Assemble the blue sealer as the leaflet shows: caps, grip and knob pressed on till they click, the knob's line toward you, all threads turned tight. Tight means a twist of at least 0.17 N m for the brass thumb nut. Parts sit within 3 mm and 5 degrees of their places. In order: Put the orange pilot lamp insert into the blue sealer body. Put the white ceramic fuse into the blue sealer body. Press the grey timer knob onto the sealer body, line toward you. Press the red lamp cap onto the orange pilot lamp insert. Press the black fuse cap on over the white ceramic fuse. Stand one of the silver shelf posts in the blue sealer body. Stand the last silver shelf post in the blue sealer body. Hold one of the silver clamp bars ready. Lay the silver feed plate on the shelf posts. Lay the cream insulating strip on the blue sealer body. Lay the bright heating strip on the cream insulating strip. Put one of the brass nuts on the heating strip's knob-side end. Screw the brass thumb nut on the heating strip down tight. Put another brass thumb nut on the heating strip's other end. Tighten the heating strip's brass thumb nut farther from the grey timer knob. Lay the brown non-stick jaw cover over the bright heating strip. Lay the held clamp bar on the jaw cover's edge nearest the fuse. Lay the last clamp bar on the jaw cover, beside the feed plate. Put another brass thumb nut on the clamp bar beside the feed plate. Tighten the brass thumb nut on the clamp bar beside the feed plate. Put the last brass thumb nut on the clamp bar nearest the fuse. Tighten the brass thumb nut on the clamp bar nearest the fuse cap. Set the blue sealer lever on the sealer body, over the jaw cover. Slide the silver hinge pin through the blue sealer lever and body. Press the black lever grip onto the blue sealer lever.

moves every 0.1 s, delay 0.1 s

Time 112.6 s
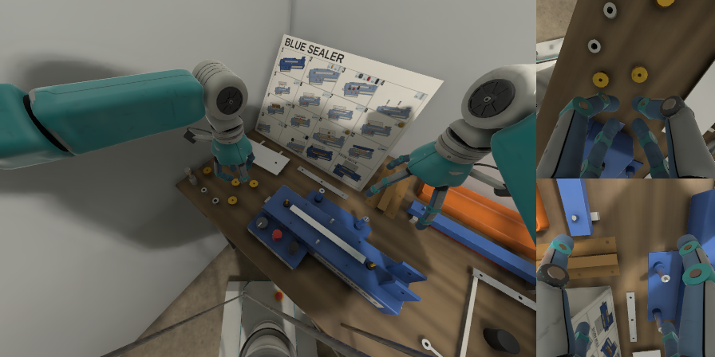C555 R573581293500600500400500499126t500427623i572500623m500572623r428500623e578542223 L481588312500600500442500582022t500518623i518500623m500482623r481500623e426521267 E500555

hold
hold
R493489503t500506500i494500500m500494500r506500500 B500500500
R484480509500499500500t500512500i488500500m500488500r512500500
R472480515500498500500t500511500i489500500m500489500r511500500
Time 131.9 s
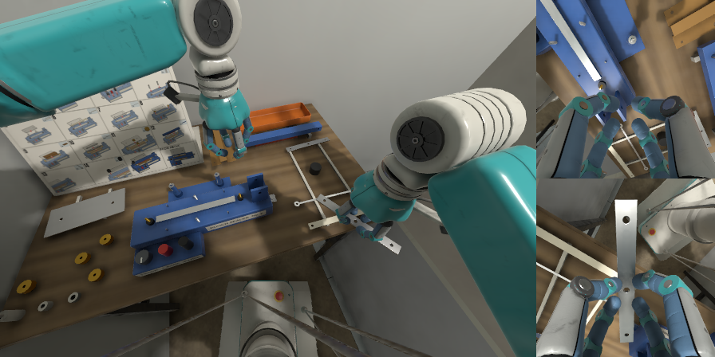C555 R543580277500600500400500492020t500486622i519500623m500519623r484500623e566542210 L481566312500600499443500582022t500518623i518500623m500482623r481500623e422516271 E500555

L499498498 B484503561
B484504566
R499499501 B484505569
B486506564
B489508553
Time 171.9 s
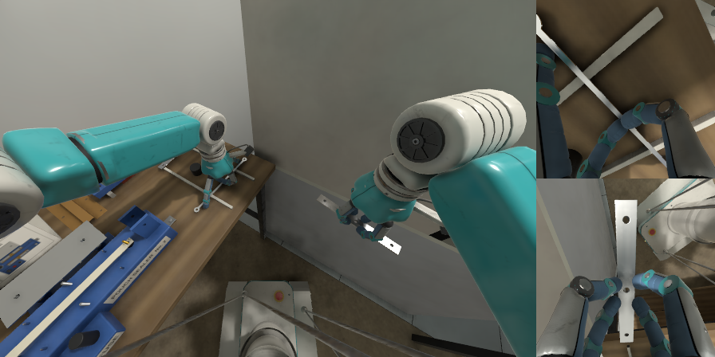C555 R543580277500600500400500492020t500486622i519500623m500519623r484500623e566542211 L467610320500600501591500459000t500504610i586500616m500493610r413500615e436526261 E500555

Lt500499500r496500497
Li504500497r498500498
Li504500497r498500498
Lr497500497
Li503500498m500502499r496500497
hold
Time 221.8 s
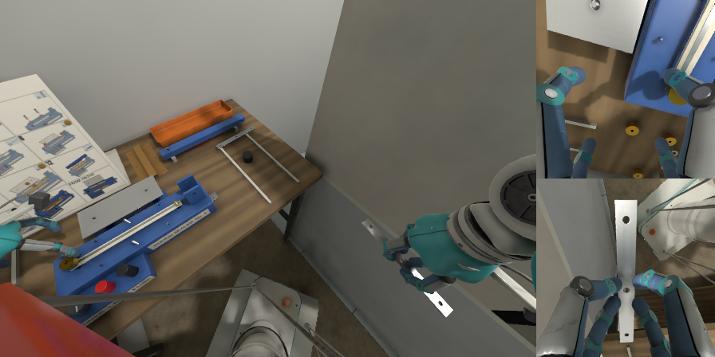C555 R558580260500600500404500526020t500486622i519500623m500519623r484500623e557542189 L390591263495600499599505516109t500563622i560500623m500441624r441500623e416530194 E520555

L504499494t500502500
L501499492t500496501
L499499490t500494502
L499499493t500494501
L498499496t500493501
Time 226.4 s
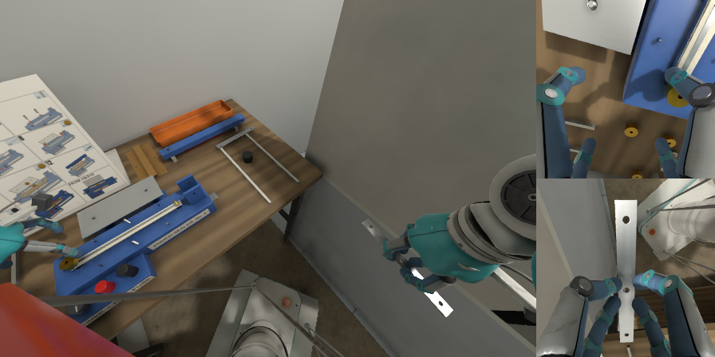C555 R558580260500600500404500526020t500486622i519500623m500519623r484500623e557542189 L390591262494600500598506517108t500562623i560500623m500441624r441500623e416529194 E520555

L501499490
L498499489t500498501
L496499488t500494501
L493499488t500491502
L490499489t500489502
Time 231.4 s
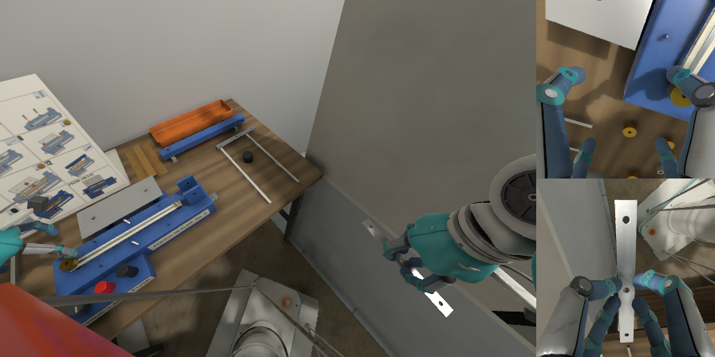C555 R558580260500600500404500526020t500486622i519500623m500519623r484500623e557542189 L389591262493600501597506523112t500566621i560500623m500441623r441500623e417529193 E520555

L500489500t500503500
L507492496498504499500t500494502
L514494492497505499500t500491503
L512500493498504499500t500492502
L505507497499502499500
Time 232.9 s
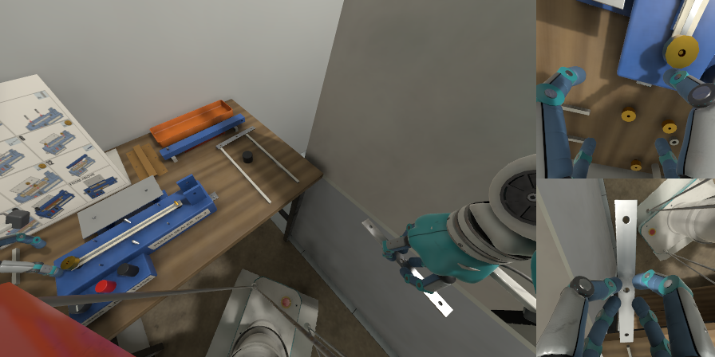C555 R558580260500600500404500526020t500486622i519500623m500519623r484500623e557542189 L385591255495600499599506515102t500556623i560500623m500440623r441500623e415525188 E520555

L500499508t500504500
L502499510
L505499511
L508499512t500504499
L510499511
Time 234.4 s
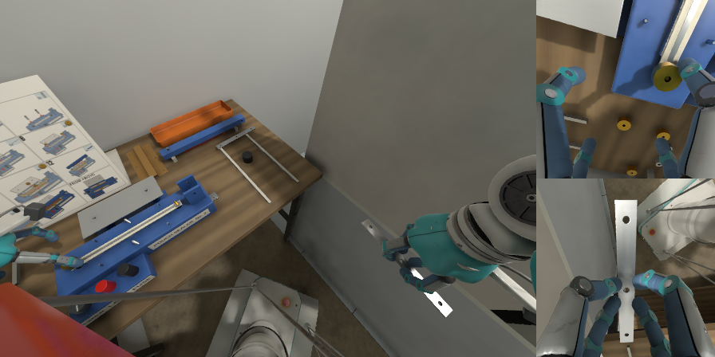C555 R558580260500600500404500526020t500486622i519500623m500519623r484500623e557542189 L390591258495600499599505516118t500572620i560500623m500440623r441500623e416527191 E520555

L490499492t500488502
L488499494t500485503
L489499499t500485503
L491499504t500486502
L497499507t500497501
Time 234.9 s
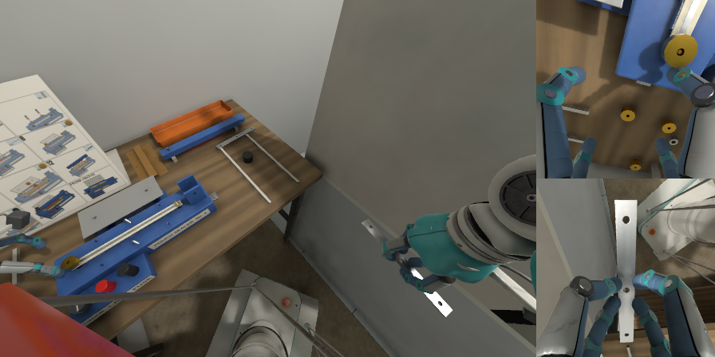C555 R558580260500600500404500526020t500486622i519500623m500519623r484500623e557542189 L385591255495600499599505516103t500557623i560500623m500440623r441500623e414525189 E520555

L500499509t500502500
L502499510t500504500
L504499511
L508499512t500505500
L510500511t500506499
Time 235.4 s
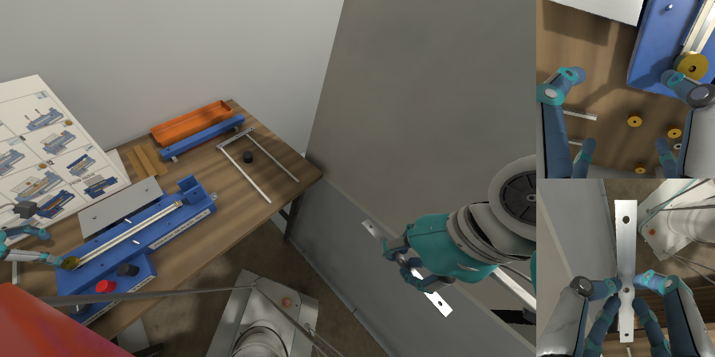C555 R558580260500600500404500526020t500486622i519500623m500519623r484500623e557542189 L386591260494600499599506516100t500553624i560500623m500440623r441500623e413528193 E520555

L512500509t500509499
L513500507t500513498
L513500501t500515498
L511500496t500515497
L509500492t500517497
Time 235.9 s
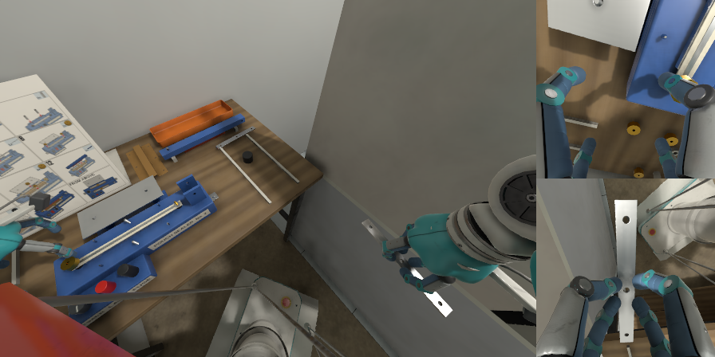C555 R558580260500600500404500526020t500486622i519500623m500519623r484500623e557542189 L389591263494600500598506517098t500552624i560500623m500440623r441500623e415529194 E520555

L507500488t500518496
L506500483t500520496
L503500479t500521495
L501500476t500521495
L500500474t500520495
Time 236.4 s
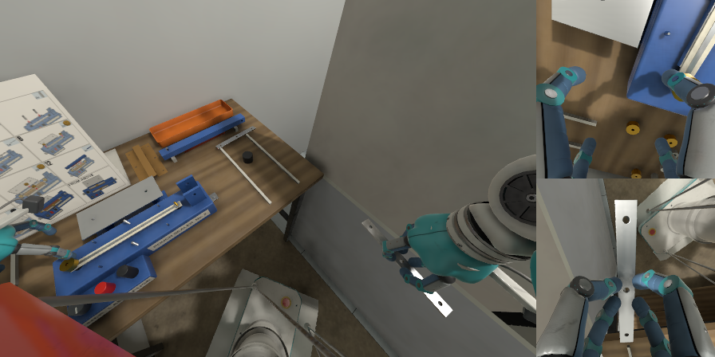C556 R558580260500600500404500526020t500486622i519500623m500519623r484500623e557542188 L387591261493600502598507521105t500559623i560500623m500440623r441500623e417528190 E520555

L499500473t500517495
L498499474
L498499476t500511496
L499499479t500507498
L500498483t500503499
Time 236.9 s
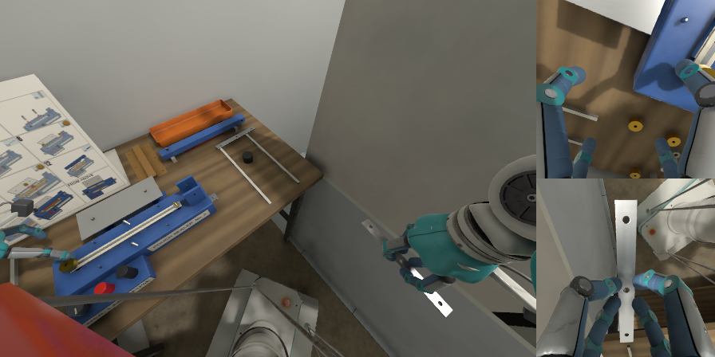C556 R558580260500600500404500526020t500486622i519500623m500519623r484500623e557542188 L384592259492600502597507525117t500570621i560500623m500440623r441500623e416528190 E520555

L502498488t500500499e487495496
L504498492t500497500
L506498496t500496501
L508498499t500495502
L510498501t500496501
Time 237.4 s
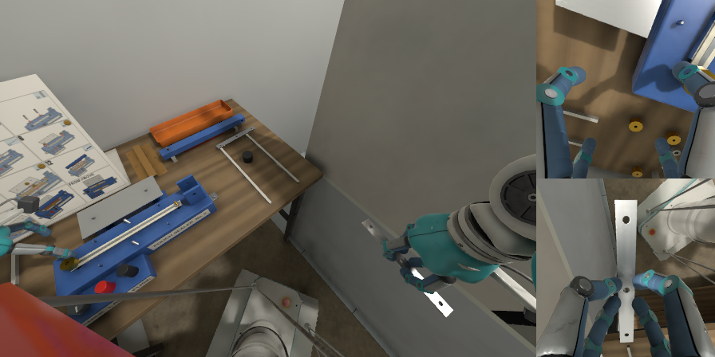C555 R558580260500600500404500526020t500486622i519500623m500519623r484500623e557542189 L386591261493600500598507521111t500565622i560500623m500440623r441500623e414528193 E520555

L510499502t500498501
L510500501t500501500
L510499499
L510499496t500506499
L508500492t500509499
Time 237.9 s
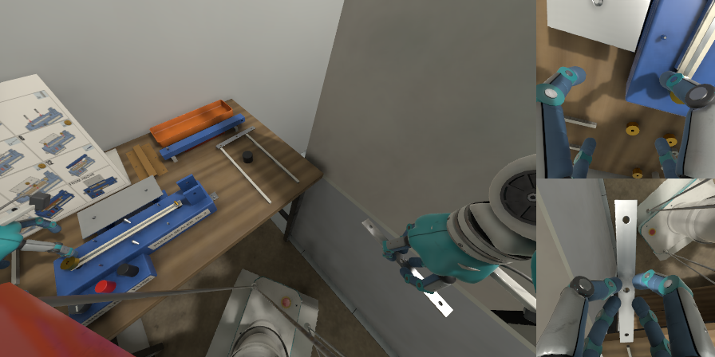C555 R558580260500600500404500526020t500486622i519500623m500519623r484500623e557542189 L389591263494600499598506517099t500553624i560500623m500440623r441500623e414529194 E520555

L506500488t500512498
L505500484t500514498
L505500484t500516497
Lt500516497
L506500485t500517496
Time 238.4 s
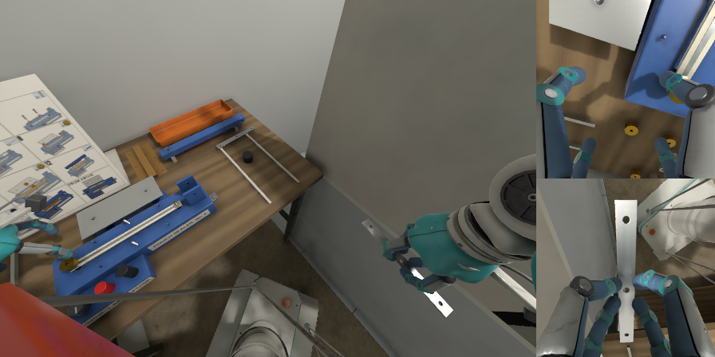C555 R558580260500600500404500526020t500486622i519500623m500519623r484500623e557542188 L389591261493600501598506520100t500554624i560500623m500440623r441500623e416528191 E520555

Lt500517496
L506500487t500505499i496500500m500503500r504500500
L503496493498503499500t500492500i488500500m500511500r512500500
L502492497500501500500t500491500i488500500r512500500
L515489495t500500499i488500500m500511500r512500500
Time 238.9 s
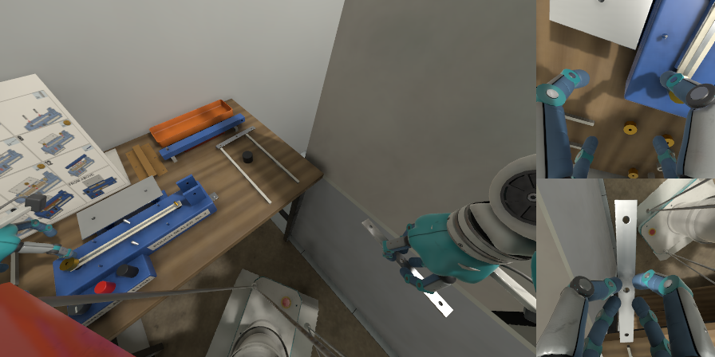C555 R558580260500600500404500526020t500486622i519500623m500519623r484500623e557542189 L389590262493600501597507522089t500550624i551500623m500448624r450500623e416529193 E520555

L529491492500502499500t500507500i488500500m500511500r512500500
L529496491t500512500i488500500m500511500r512500500
L519498492i488500500m500512500r512500500
L505499498499502499500i488500500m500512500r512500500
L502500501499501498500i488500500m500513500r512500500
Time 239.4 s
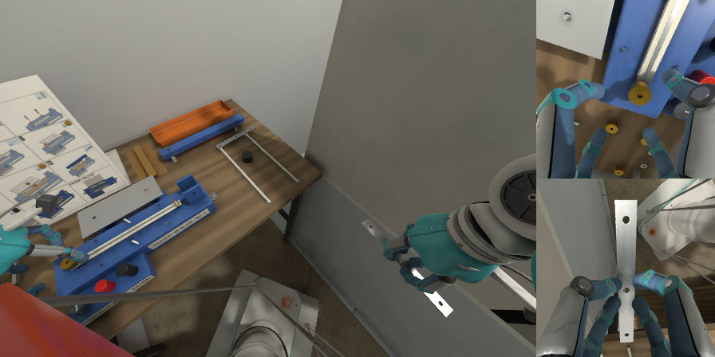C555 R558580260500600500404500526020t500486622i519500623m500519623r484500623e556542190 L398588260493600501598506521081t500557623i536500623m500462624r465500623e422528190 E520555

L503500502t500498500i492500500r505500500
Lt500489499i496500498m500505498r505500498
L502499500500500499500t500492500i497500500m500504500r504500500
L502500500t500487500i497500500m500504500
L502500501500500499500t500487500
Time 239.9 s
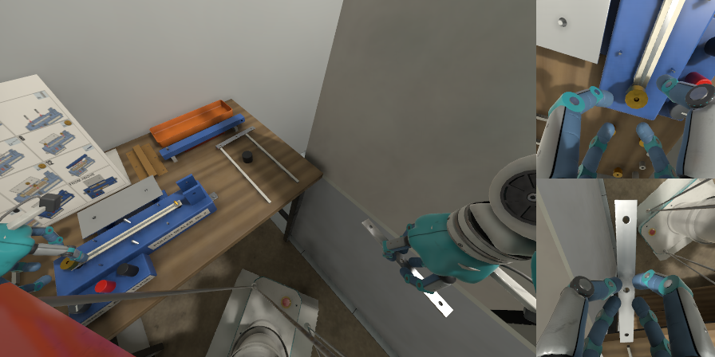C555 R558580260500600500404500526020t500486622i519500623m500519623r484500623e557542189 L399588260496600500598504520059t500547623i526500623m500474623r475500623e422528190 E520555

Lt500488500m500502500
L501499500500500499500t500488500
L501499500t500488500
L501499500500500499500t500493500i499500500m500501500r501500500
L502500500t500497499i494500498m500506498r507500498
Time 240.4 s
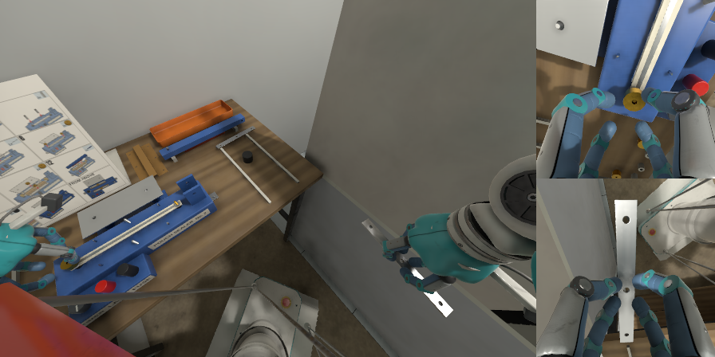C555 R558580260500600500404500526020t500486622i519500623m500519623r484500623e557542189 L400588260497600500598502520038t500528623i524500623m500476623r476500623e422528191 E520555

L502502500500500499500t500497500i500500501m500499500r500500499
L503504501t500497499i498500499m500503499r503500499
L503505501t500493498i494500497m500507497r506500497
L504505501500500499500t500499500i499500500m500501500r499500500
L503505500t500498499i496500499m500503499r503500499
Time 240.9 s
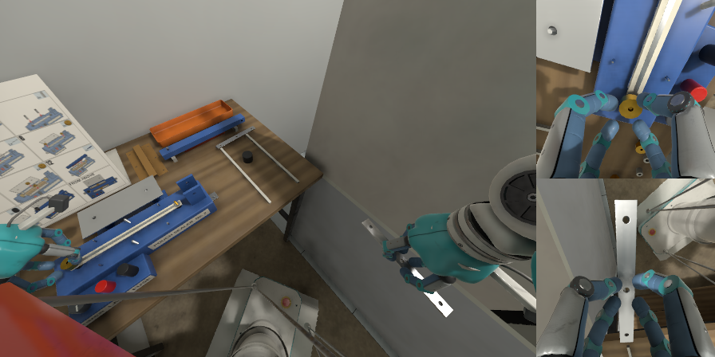C555 R558580260500600500404500526020t500486622i519500623m500519623r484500623e557542189 L402591261499600500598501521028t500523622i518500621m500482621r482500621e423529191 E520555

L502505500t500501501i505500502m500494502r494500502
Lt500500501
hold
L500499500r498500501
L500499500
Lt500496500i497500500m500504500r503500500
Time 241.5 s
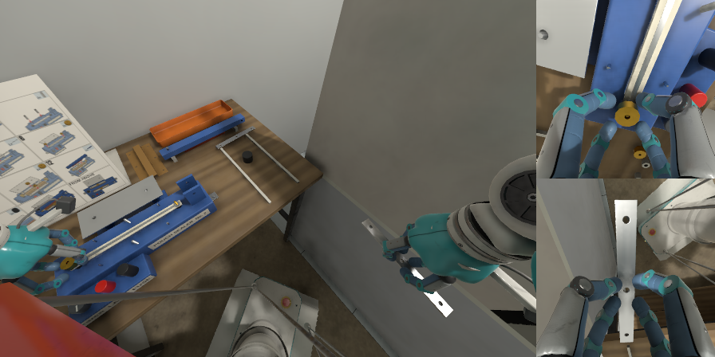C555 R558580260500600500404500526020t500486622i519500623m500519623r484500623e557542189 L402592261499600500598501521034t500524623i523500623m500477623r476500623e424529192 E520555

L501499501499501499500t500495500i496500500r505500500
L502499501t500495500i496500500m500505500r505500500
Lt500495500i496500500m500505500r505500500
Lt500495500i496500500m500505500r505500500
L500498500t500500499i496500500m500505500r505500500
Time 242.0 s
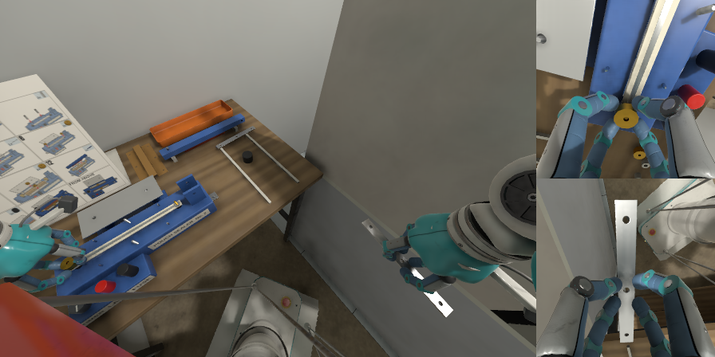C555 R558580260500600500404500526020t500486622i519500623m500519623r484500623e557542189 L403592261500600499598500520022t500517624i518500623m500482624r482500624e423529192 E520555

Lt500501500m500500499r500500499
L500499500t500488495i485500493m500516492r516500492
Lt500478488i473500482m500528481r529500481
Lt500475484i468500475m500533475r534500475
L500499500500501500500t500474482i466500472m500535472r535500472
L500498500500508500500t500474481i466500472m500536471r536500471
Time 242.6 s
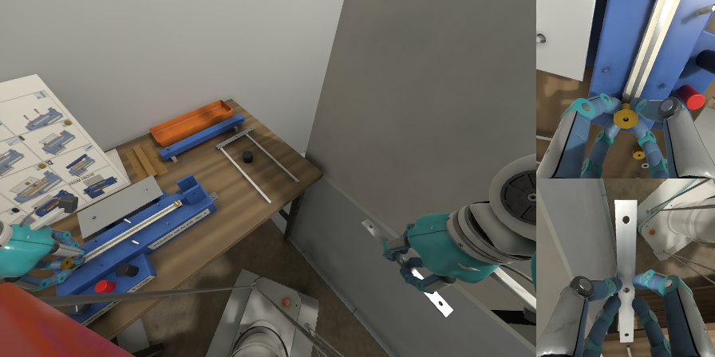C555 R558580260500600500404500526020t500486622i519500623m500519623r484500623e557542189 L403592261500600499598500520017t500515622i515500622m500484622r484500622e423529192 E520555

L500498500500515499500t500474482
L499498500501519499500e480494496
L499498500501519500500
L499498500500519500500
L499498500500519500500
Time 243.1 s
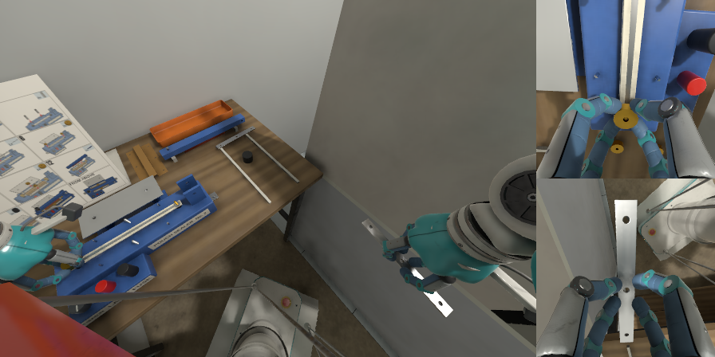C555 R558580260500600500404500526020t500486622i519500623m500519623r484500623e557542189 L403593261500600500600500492017t500515622i515500622m500485622r484500622e417527191 E520555

L499498500500519500500
L499498500500520500500
L499498500500520500500
L499498500500519500500
L498498500500519499500
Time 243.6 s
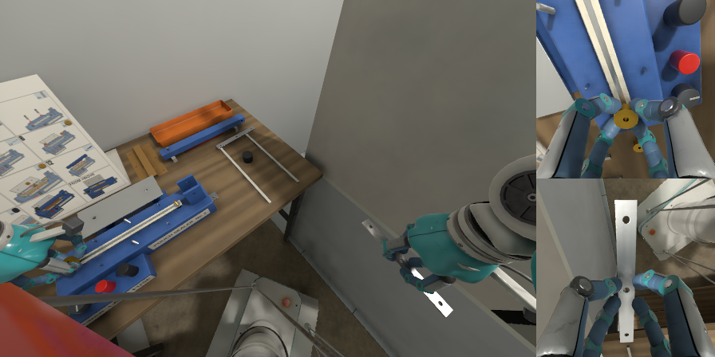C555 R558580260500600500404500526020t500486622i519500623m500519623r484500623e557542189 L403593261500600499591500458017t500515622i515500622m500485622r484500622e408525190 E520555

L498498500500520499500
L498498500500520500500
L498498500500518500500
L498498500501512500500
hold
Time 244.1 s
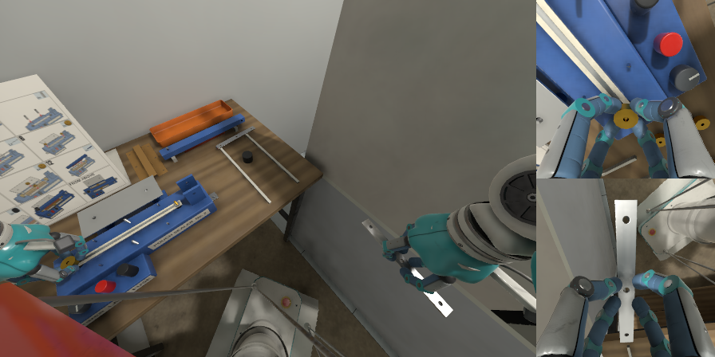C555 R558580260500600500404500526020t500486622i519500623m500519623r484500623e557542189 L404593261501600500572499431017t500515622i515500622m500485622r484500622e399521191 E520555

hold
L498497500t500479487i473499482m500528481r529499481
L498495501t500492496i490500495m500511495r511500495
Lt500501500i501500500m500499500r499500500
Lt500502500i502500500m500498500r498500500
Lt500502499i502500499m500497499r497500499
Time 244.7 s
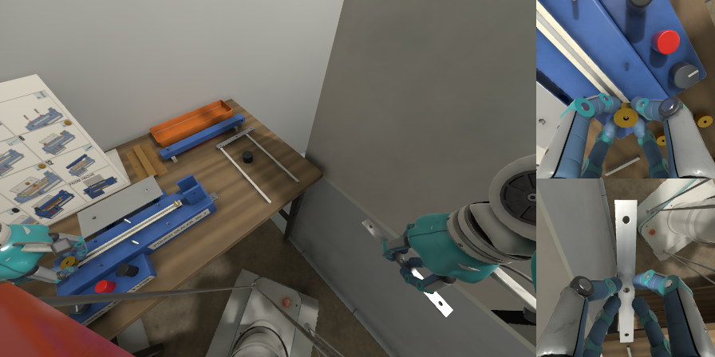C555 R558580260500600500404500526020t500486622i519500623m500519623r484500623e557542189 L404592261501600500571499430020t500517623i517500623m500484623r483500623e399521191 E520555

Lt500502499i503500499m500496499r497500499
Lt500505499i506500500m500494500r494500500
Lt500505500m500494501
L500498499t500503500i503500501m500497501r497500501
L500492499t500500501
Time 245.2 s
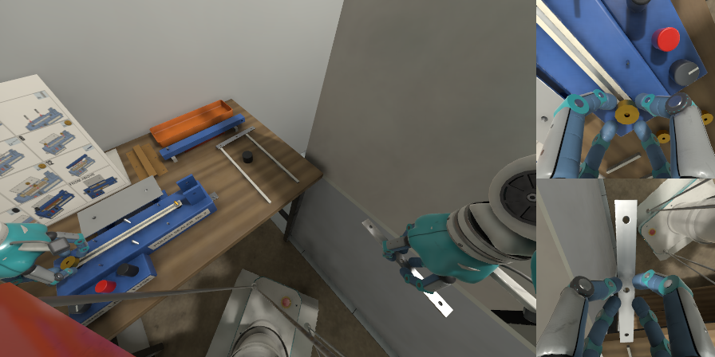C555 R558580260500600500404500526020t500486622i519500623m500519623r484500623e557542189 L403592261500600500571500430034t500524623i523500623m500477622r477500623e398521191 E520555

L499485499500498500500
L493484495500494500500t500499500
L486486490500489500500
L478490484500482500500
L473495480500476501500
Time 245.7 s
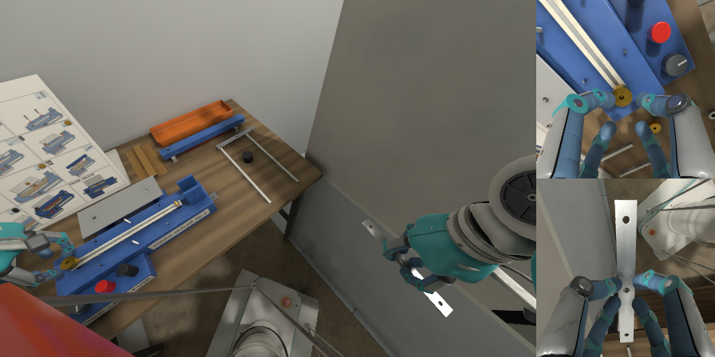C555 R558580260500600500404500526020t500486622i519500623m500519623r484500623e557542189 L399585258501600500579500438034t500524623i523500623m500477623r476500623e399518186 E520555

L467504475499472501500
L464513473499471500500
L468521476500475500500
L475525480500480501500
L484524487500487501500
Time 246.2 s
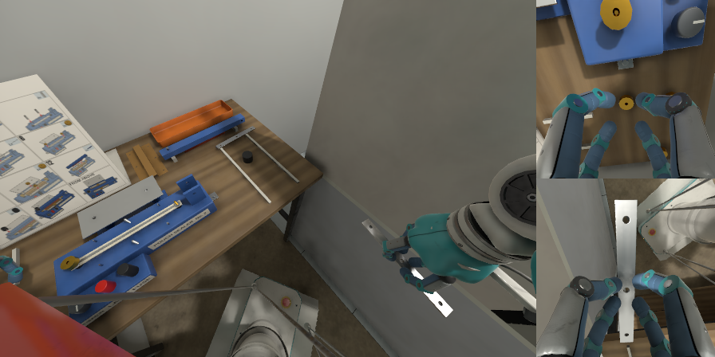C555 R558580260500600500404500526020t500486622i519500623m500519623r484500623e557542189 L383590247501600500598499478034t500524623i523500623m500477623r476500623e405516181 E520555

L491520493500494501500
L496511498
L499503500500500500500
hold
hold
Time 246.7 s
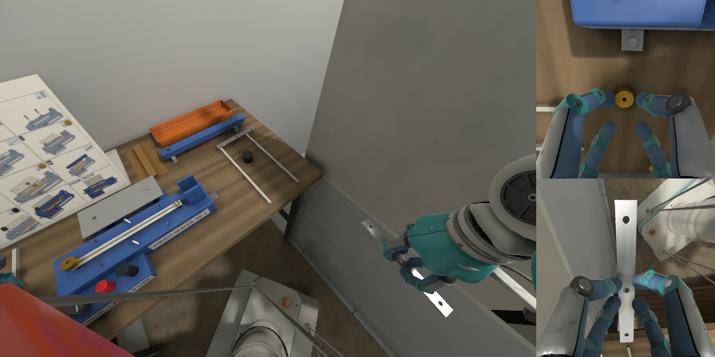C555 R558580260500600500404500526020t500486622i519500623m500519623r484500623e557542189 L378599243500600500600500491034t500524623i523500623m500477623r476500623e407518182 E520555

L500504501
L500509501
L500513501
L501515501
L501514500
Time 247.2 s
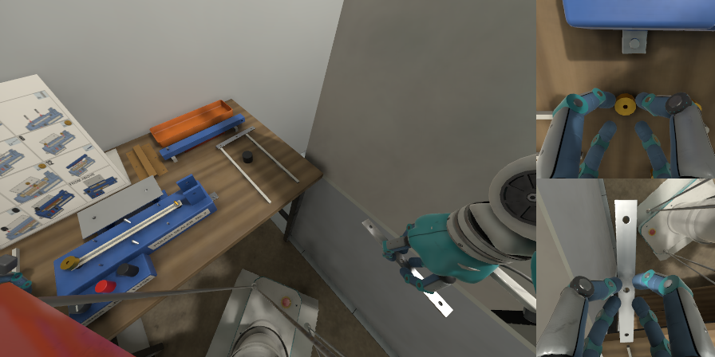C555 R558580260500600500404500526020t500486622i519500623m500519623r484500623e557542189 L378604244500600500600500491034t500524623i523500623m500477623r476500623e407520185 E520555

L500510499
L500505500
hold
hold
hold
L500500500501500500500
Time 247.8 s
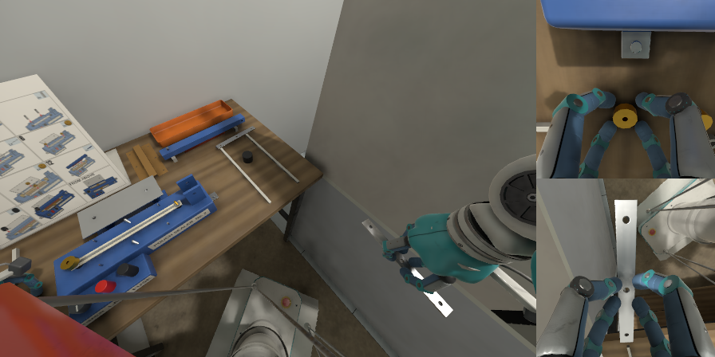C555 R558580260500600500404500526020t500486622i519500623m500519623r484500623e557542189 L378607244500600500600500491034t500524623i523500623m500477623r476500623e408521186 E520555

L500501500
L500502500
L500503501
L500499500
Li501500501
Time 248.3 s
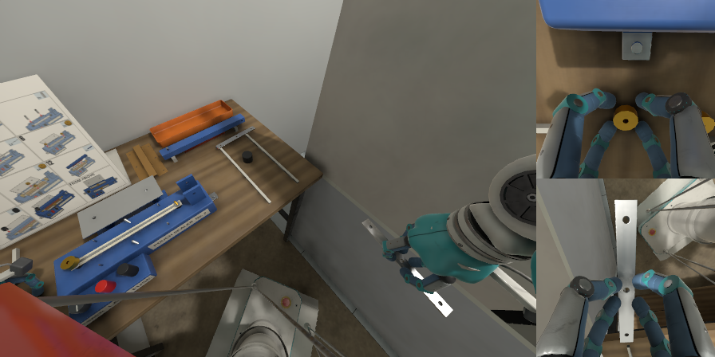C555 R558580260500600500404500526020t500486622i519500623m500519623r484500623e557542189 L378608244500600501600500491033t500523623i523500623m500477623r476500623e408521186 E520555

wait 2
Li501500500
hold
Lt500496500i496500500m500503500r505500500
Lm500504500
L500498499t500496500i495500500m500504500r506500500
Lt500496500i495500500m500504500r506500500
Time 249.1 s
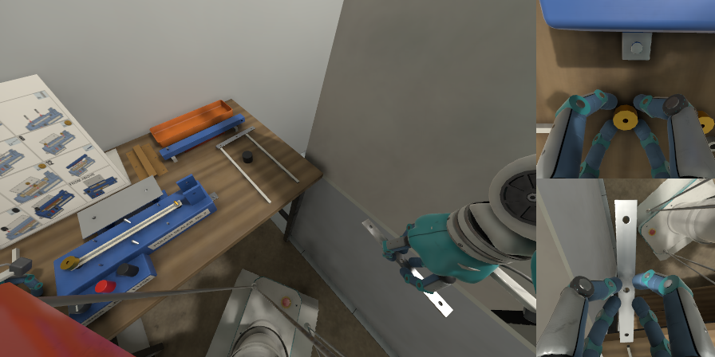C555 R558580260500600500404500526020t500486622i519500623m500519623r484500623e557542189 L378608244500600500600500491027t500520623i520500623m500480623r480500623e408521186 E520555

L499498500t500496500i495500500m500504500r506500500
Lt500496500i495500500m500504500r506500499
Lt500496500i499500500m500505500r501500499
Lt500499499i496500498m500503499r505500498
Lt500496497i491500495m500508496r510500495
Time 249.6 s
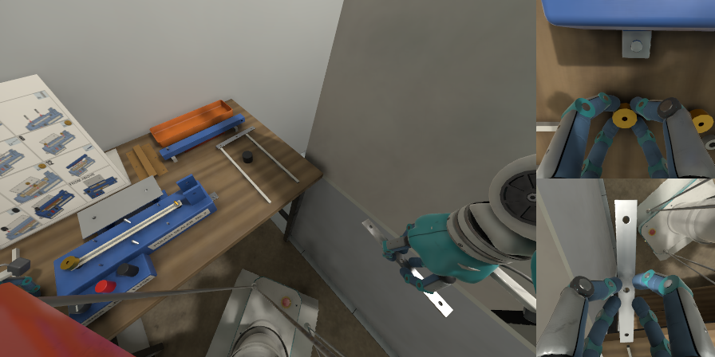C555 R558580260500600500404500526020t500486622i519500623m500519623r484500623e557542189 L378607244500600500600500491020t500516623i517500624m500482624r483500624e408521186 E520555

Lt500492496i486500493m500513493r515500493
Lt500491496i486500493m500513493r516500492
hold
Lt500492496r515500493
L500498500
L501489500499501500500
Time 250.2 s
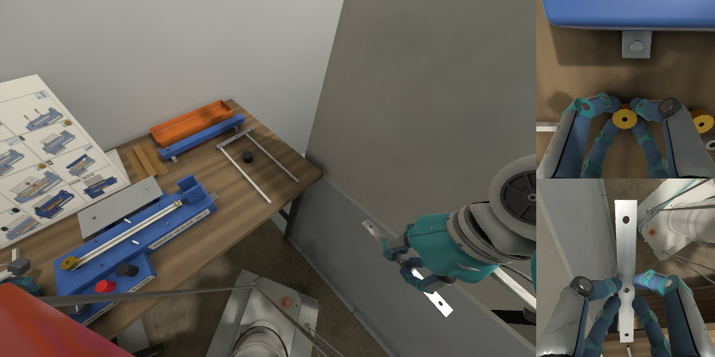C555 R558580260500600500404500526020t500486622i519500623m500519623r484500623e557542189 L378607244500600500600500491018t500515622i516500623m500483623r485500623e408521186 E520555

L502479501
L507468506500502500500
L514460512500504500500
L525459521500509500500
L534462528500514500500
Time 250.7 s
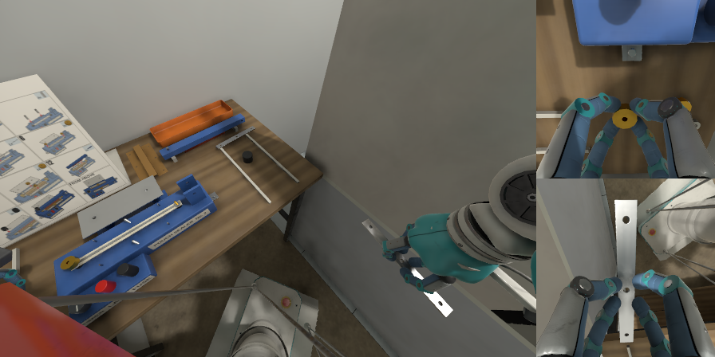C555 R558580260500600500404500526020t500486622i519500623m500519623r484500623e557542189 L382595247500600500599500487018t500515622i516500623m500483623r485500623e407518183 E520555

L542470534500517499500
L546476536500517499500
L549482538500517500500
L550487539500517500500
L550493539500516500500
